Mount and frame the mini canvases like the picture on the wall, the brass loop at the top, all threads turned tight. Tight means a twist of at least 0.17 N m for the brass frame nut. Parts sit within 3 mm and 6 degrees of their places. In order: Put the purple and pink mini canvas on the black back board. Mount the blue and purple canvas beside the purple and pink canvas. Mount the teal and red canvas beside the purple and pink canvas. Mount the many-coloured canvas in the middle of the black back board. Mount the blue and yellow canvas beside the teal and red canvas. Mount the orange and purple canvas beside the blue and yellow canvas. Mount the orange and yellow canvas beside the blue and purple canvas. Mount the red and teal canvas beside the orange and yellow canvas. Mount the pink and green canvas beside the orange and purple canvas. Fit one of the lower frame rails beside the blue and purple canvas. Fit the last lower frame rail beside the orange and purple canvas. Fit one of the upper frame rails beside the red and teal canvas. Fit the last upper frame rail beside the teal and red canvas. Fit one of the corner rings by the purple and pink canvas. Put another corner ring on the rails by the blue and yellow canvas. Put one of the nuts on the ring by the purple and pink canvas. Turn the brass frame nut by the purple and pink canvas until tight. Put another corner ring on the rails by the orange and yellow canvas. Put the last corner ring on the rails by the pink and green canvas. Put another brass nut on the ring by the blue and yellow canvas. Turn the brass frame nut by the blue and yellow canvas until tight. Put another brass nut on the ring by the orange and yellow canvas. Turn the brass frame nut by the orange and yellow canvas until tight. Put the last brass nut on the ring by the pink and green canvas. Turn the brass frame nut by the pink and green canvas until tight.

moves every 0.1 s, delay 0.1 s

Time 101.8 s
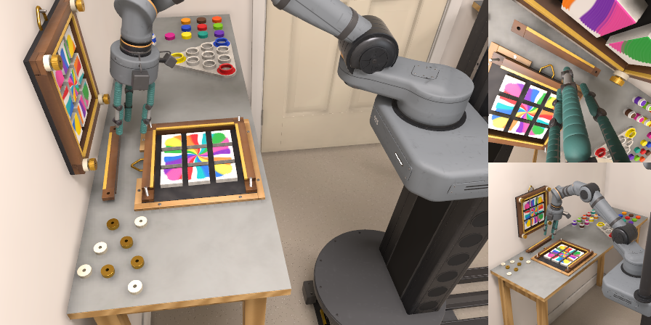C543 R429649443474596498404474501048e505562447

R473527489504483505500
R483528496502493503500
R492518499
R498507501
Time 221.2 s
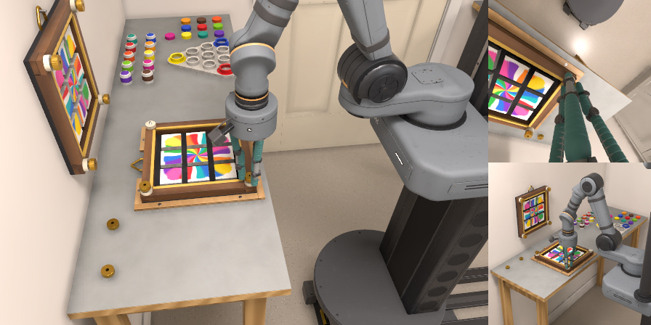C543 R504657412500600500600500493022e536533418

hold
R500500500500514500500
R500500500500528500500
R499500499500535500500
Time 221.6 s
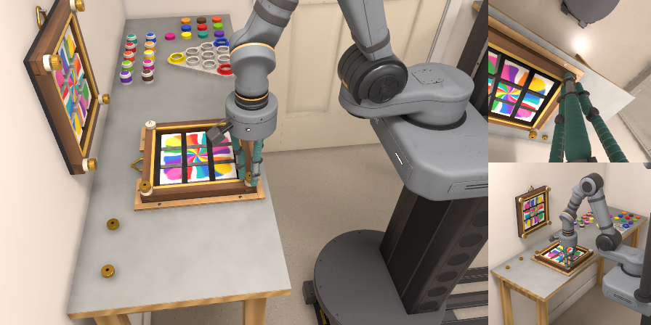C543 R504657412500600500597500474022e536533418

R499500500500534500500
R499500500500522500500
hold
R500500501
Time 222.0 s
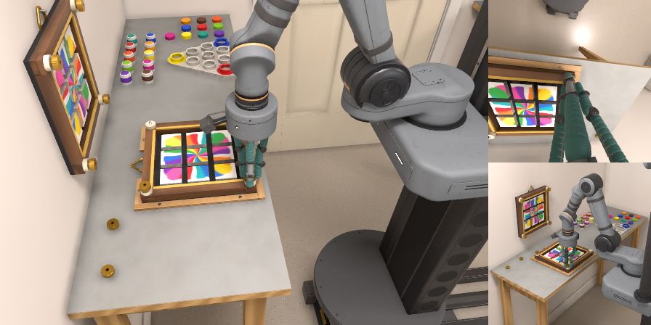C543 R504657412500600500584500445022e536533417

hold
R500500501500503500500
R500500501500515500500
R500500501500526500500
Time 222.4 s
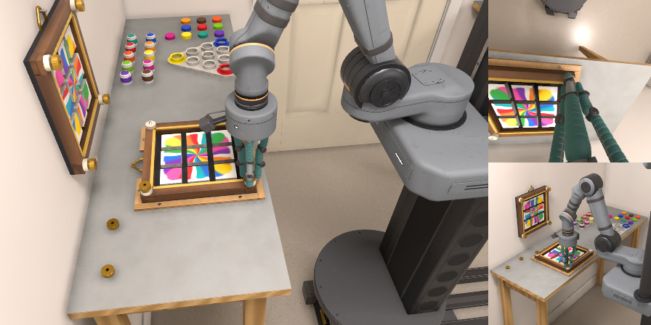C543 R504657412500600500579500438022e536533416

R501500501500520500500
R501500500
hold
hold
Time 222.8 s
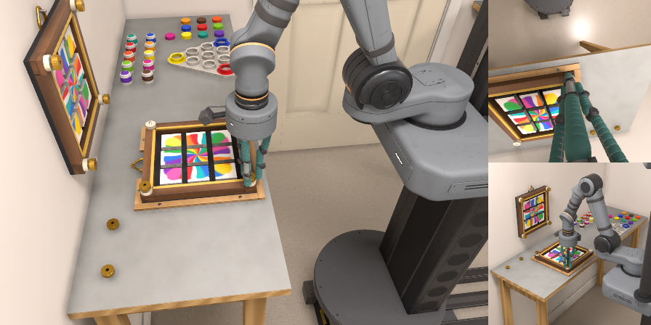C543 R504657412500600500567500425022e536533416

hold
R500500500500493500510
R500500499500483500509
R500500500500469500500
R500500500500459500500
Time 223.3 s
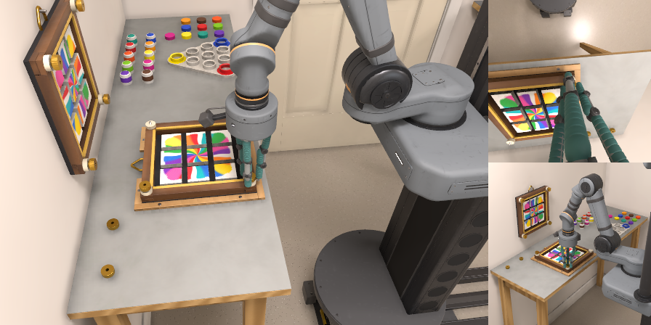C543 R504657412500600500579500438031e536533417

R500500500500454500500
R500500500500453500500
R500500500500454500500
R500500500500454500500
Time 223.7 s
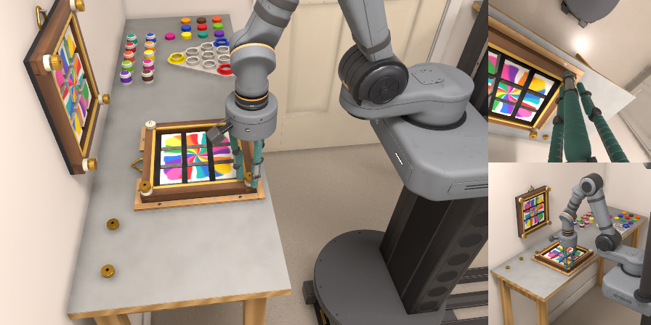C543 R504657412500600500600500503031e536533418

R500500500500454500500
R500500500500457500482
hold
R500500500499498500500
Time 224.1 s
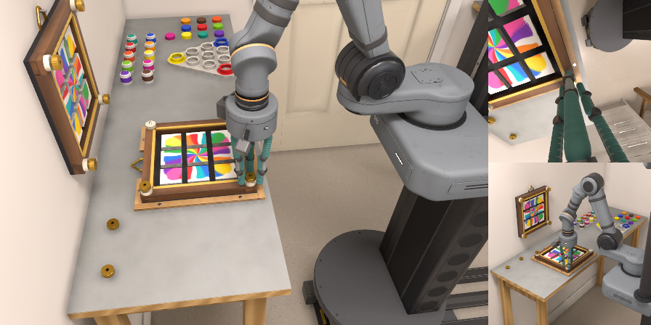C543 R504657412500600501578500563023e535533420

R501500500499508500500
R501500500500509499500
R501500500500506499500
hold
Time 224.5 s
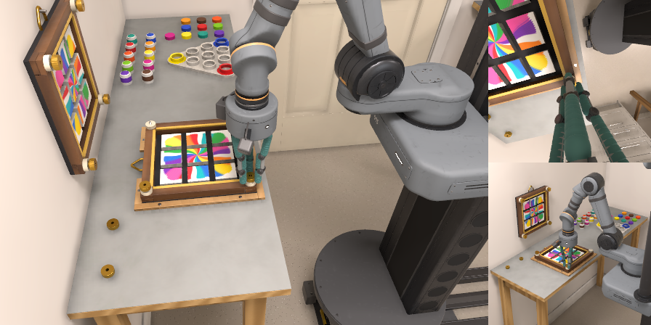C543 R504657412500600500583500556022e535533420

R501500500500502500500
hold
hold
R501500500500516500500
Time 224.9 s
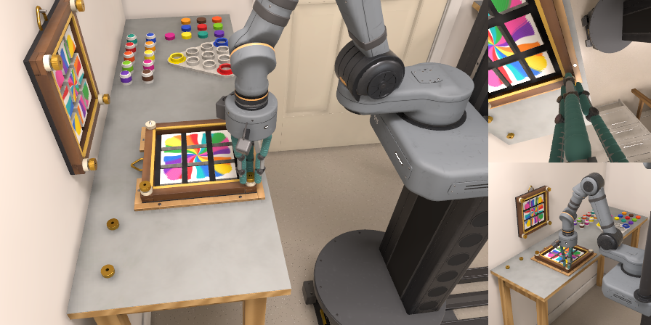C543 R504657412500600500584500555022e535533420

R501500500500528500500
R500500499500521500500
R500500499500509500500
hold
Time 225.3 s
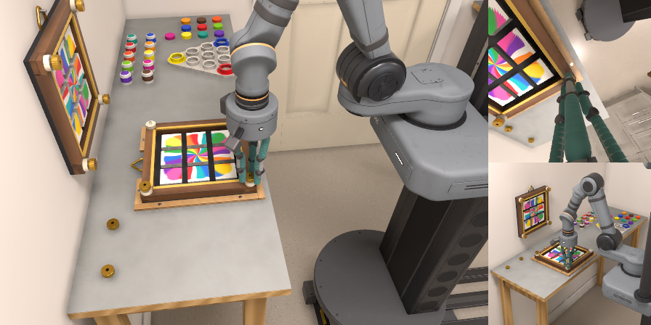C543 R504657412500600500595500532022e536533419

hold
R500500500500501500510
R500500500500500500509
hold
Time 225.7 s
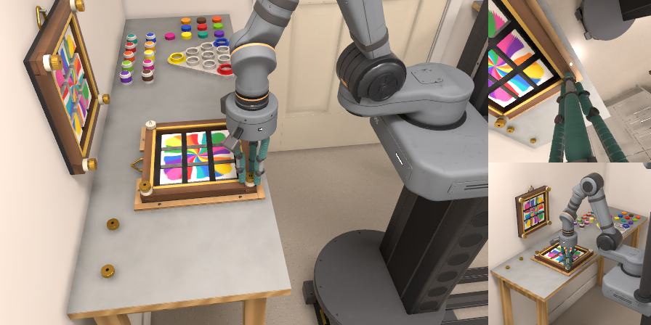C543 R504657412500600500595500531029e536533419

hold
hold
hold
R499485500
R496470499500496500500
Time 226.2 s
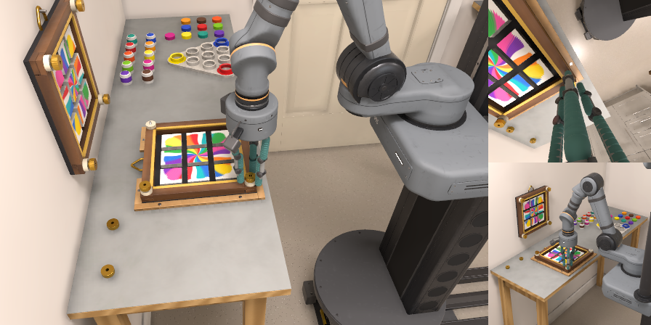C543 R504655412500600500595500531031e538532420

R486469494500482501500
R473476490500467501500
R464487487500458501500
R461496486500454501500
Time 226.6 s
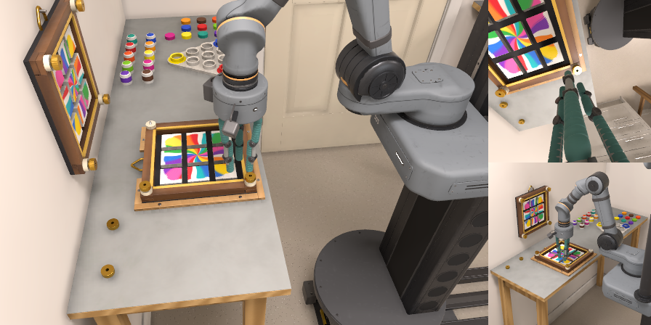C543 R494644408498600500574501567031e539532421

R461499485501452502500
R461500485501452503500
R461500485501453503500
R461500486501453503500
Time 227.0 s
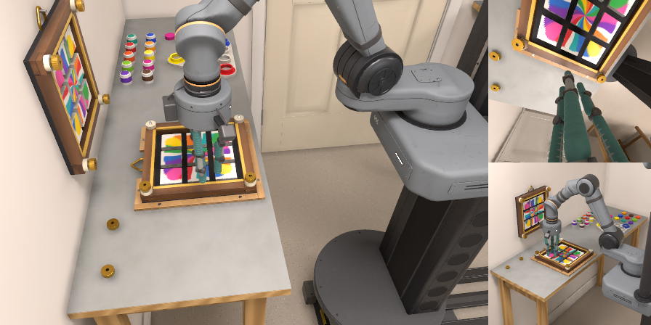C543 R477644402496600500511500599031e527538418

R461500486501453503500
R461500485502453503500
R461499485502453503500
R461499485502452503500
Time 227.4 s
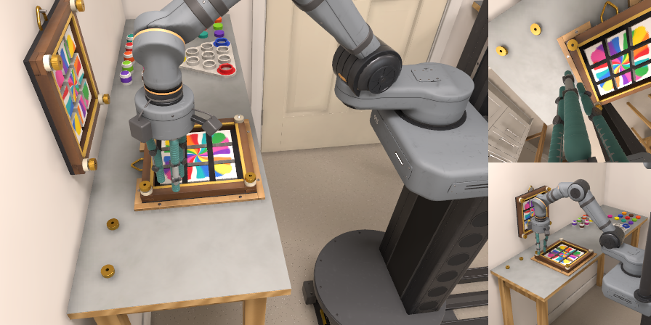C543 R460644396494600500443497582031e516547415

R461500486503452503500
R460501486503453503500
R460503485503453504500
R461507485503455504500
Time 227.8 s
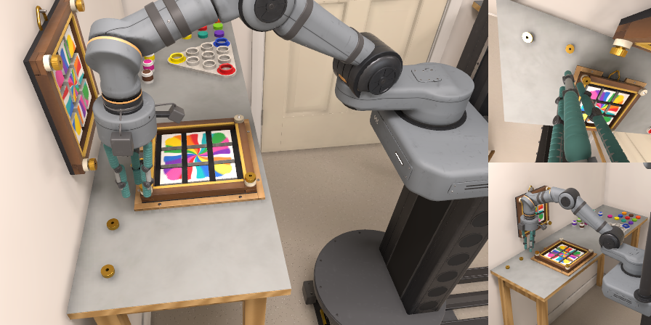C543 R443644390492600499403492525031e504561409

R468518489503465503500
R476529492502477503500
R485532496500489502500
R492528498
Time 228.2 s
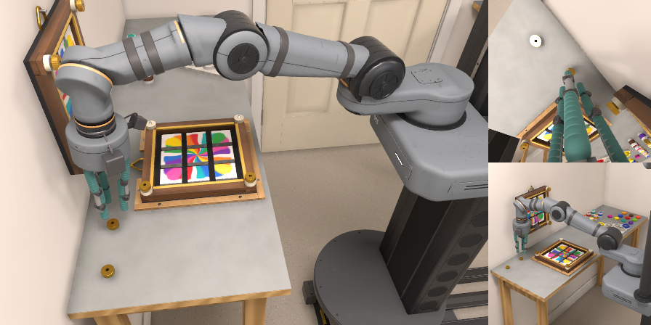C543 R433656386491600499401491487031e496578405

R495516500500500502500
R498505499
hold
hold
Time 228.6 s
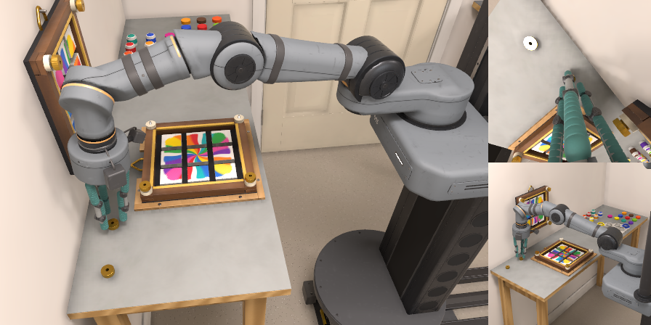C543 R432660386489599499401489487031e496580405

R498501502
R498503503
R498505503500501499500
R499507501
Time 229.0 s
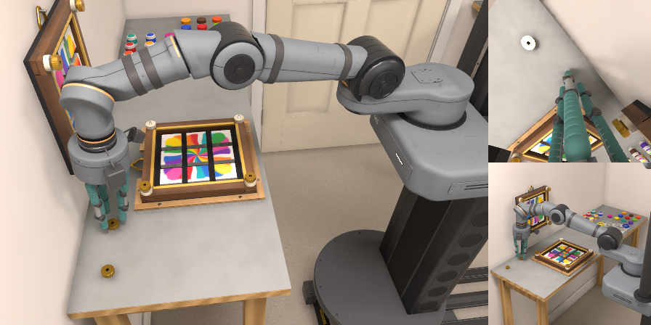C543 R432661387490599499401490488031e495582405

R499510499500500500500
R499511499
R499508500
R498505500
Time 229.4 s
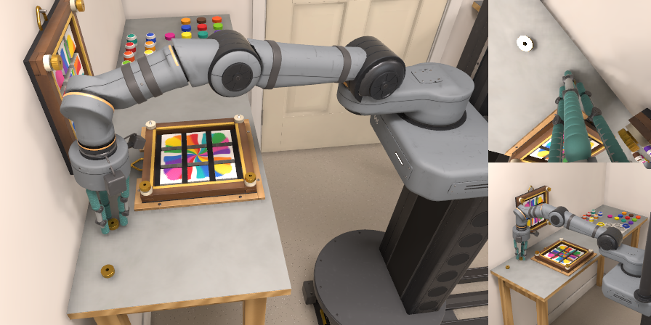C543 R431665387490599499401490488031e495584405

hold
R500501500
hold
R500500500500500500486
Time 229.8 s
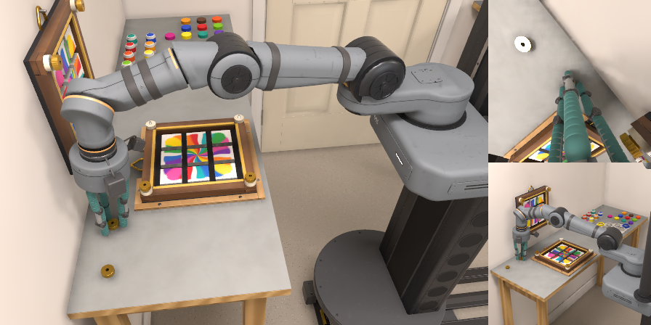C543 R431666387490599499401490488031e495585405

hold
hold
hold
hold
